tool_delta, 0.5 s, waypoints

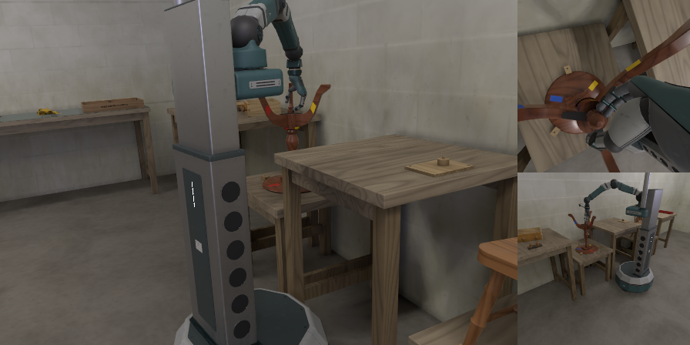R 142 201 1955, -48 80 36, 64 60 -48, 38, tips 15 20 124, 24 73 125, 6 74 126. Base. Camera 1154, -2 26 97, 100 6 0

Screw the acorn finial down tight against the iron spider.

R504498502500425399500t500500500i500500500m500500500
